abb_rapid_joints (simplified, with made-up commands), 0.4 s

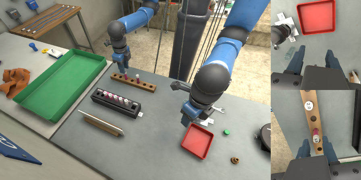R joints 0 -18 121 0 -102 -94, 320 -216 112, 0 0 -100, 100 8 0, 31. L joints -5 5 103 0 -108 72, 459 183 141, 0 0 -100, 92 -39 0, 50. Torso joints 815. Base. Camera 732 153 624, -48 -37 -79, -51 86 -9
T_ROB_R: MoveAbsJ [-0.1,-18.4,120.8,-0.1,-102.2,-94.5], v10, fine, tool0;
T_ROB_R: g_MoveTo 31.5;
T_ROB_L: MoveAbsJ [-5.0,4.7,103.3,-0.1,-108.2,72.2], v10, fine, tool0;
T_ROB_L: g_MoveTo 50.4;
Set_torso [815.3];
Set_base [0.0,0.0,0.0];

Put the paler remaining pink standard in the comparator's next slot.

T_ROB_R: MoveAbsJ [-0.2,-18.4,114.7,-0.1,-96.1,-94.3], v100, fine, tool0;
